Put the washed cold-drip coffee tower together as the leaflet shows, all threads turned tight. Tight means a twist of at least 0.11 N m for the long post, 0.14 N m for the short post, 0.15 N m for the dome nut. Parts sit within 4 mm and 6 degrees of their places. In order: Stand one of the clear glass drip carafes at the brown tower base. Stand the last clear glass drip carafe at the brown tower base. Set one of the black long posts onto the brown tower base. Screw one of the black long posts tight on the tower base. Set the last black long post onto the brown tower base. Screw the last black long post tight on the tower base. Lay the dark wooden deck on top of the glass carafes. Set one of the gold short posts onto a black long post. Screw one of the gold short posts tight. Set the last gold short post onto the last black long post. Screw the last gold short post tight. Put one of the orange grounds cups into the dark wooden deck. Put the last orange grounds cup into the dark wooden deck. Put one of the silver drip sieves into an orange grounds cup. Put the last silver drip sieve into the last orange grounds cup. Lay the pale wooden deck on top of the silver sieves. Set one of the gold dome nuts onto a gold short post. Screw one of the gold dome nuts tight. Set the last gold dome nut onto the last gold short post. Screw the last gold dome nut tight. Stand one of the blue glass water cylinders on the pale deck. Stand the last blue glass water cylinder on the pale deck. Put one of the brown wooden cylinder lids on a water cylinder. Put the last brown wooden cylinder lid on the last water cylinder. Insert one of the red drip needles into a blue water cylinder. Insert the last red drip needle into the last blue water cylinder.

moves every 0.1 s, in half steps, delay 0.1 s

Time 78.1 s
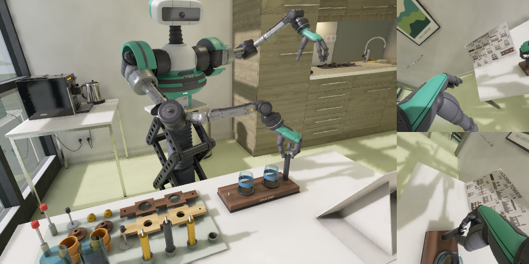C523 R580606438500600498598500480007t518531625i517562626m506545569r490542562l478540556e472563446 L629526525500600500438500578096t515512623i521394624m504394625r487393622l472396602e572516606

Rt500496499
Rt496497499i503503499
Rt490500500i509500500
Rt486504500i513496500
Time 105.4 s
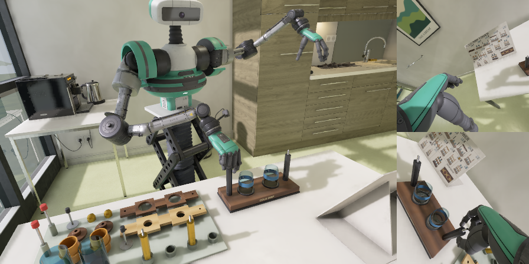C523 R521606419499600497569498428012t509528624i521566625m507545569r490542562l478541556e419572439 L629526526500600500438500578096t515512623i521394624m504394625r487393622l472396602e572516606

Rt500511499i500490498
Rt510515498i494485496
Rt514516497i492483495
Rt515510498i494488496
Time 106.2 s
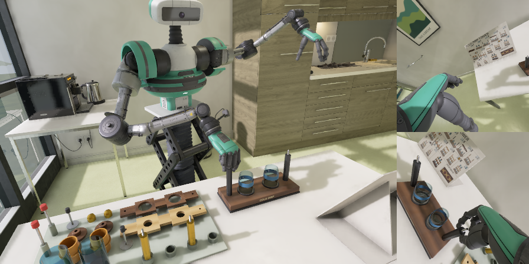C523 R521606419500600497569498428002t506535624i526558625m507545569r490542562l478541556e419572439 L629526526500600500438500578096t515512623i521394624m504394625r487393622l472396602e572516606

Rt513517493i494485493
Rt512518493i496484493
Rt511519493
hold
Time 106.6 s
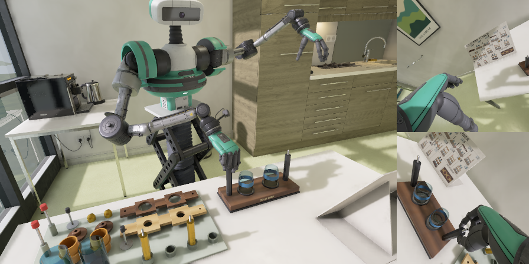C523 R521606419499600497569498428007t512532624i518562625m507545569r490542562l478541556e419572439 L629526526500600500438500578096t515512623i521394624m504394625r487393622l472396602e572516606

Rt502499499i499501500
Rt500496499i499504500
Rt499496500i500504500
Rt495497500i504503500
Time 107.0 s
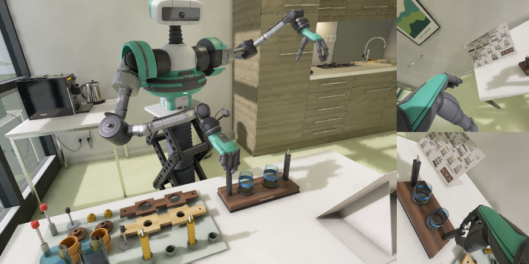C523 R521606419499600497569498428010t517530624i515565625m507545569r490542562l478541556e419572439 L629526526500600500438500578096t515512623i521394624m504394625r487393622l472396602e572516606

Rt489501500i510499500
Rt485505500i513495500
Rt487507500i511493500
Rt497509500i504491499
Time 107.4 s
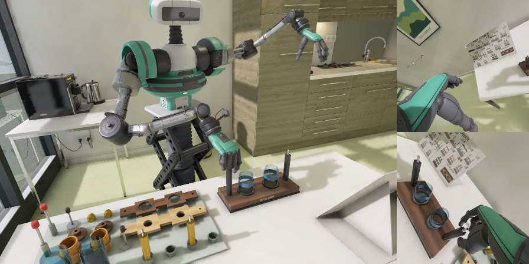C523 R521606419499600497569498428011t506529624i525565625m507545569r490542562l478541556e419572439 L629526526500600500438500578096t515512623i521394624m504394625r487393622l472396602e572516606

Rt507514499i496487497
Rt513517497i492484494
Rt515511498i493488495
hold
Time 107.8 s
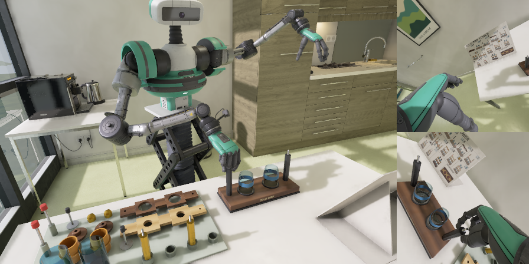C523 R521606419499600497569498428000t503537624i527557625m507545569r490542562l478541556e419572439 L629526526500600500438500578096t515512623i521394624m504394625r487393622l472396602e572516606

Rt515511497i495488495
Rt514513495i495487494
Rt514515494
Ri495485493
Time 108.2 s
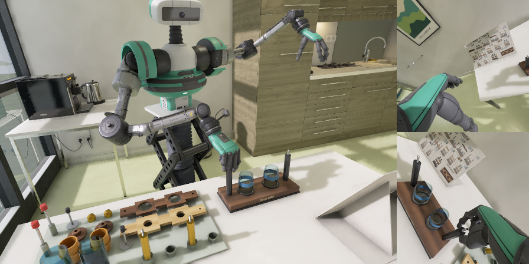C523 R521606419499600497569498428003t507534625i525559625m507545569r490542562l478541556e419572439 L629526526500600500438500578096t515512623i521394624m504394625r487393622l472396602e572516606

Rt512518493
Ri496483493
hold
Rt504500500i497501500
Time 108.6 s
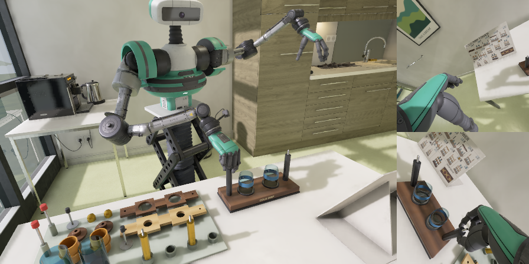C523 R521606419499600497569498428007t513532624i518562625m507545569r490542562l478541556e419572439 L629526526500600500438500578096t515512623i521394624m504394625r487393622l472396602e572516606

Rt501497499i499503500
Rt500496499i499505500
Rt498497499i502503499
Rt492499500i508500500
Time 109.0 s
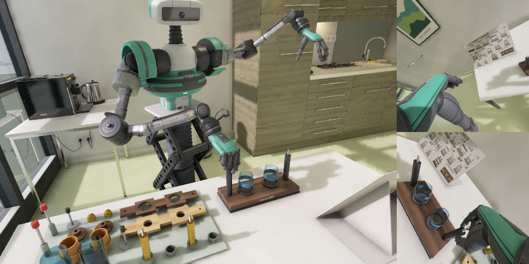C523 R521606419499600497569498428011t516529624i515566625m507545569r490542562l478541556e419572439 L629526526500600500438500578096t515512623i521394624m504394625r487393622l472396602e572516606

Rt487504500i513496500
Rt486507500i513493500
Rt493508500i507492499
Rt503511499i499489498
